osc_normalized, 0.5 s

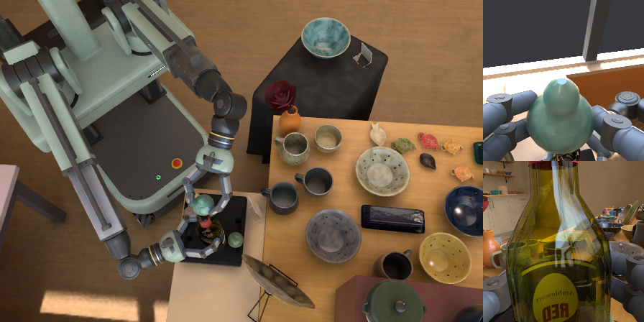R 654 -55 748, 26 97 0, 97 -26 0, 63, tips 0 -42 145, 12 38 146, -12 38 146. L 657 -46 985, 43 -75 -51, -87 -50 -1, 38, tips 0 27 144, 12 -28 146, -12 -27 146. Camera 981 -137 1988, -32 22 -92, 64 77 -4

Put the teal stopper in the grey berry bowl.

[0.000, 0.000, 0.000, 0.000, 0.000, 0.000, 0.24, 0.000, 0.000, 0.000, 0.000, 0.000, 0.000, 0.000, 0.000, 0.000, 0.380, 0.490, -0.277, 0.069, 0.052, 0.174, 0.63, 0.000, 0.000, 0.000, 0.000, 0.000, 0.000, 0.000, 0.000, 0.000]
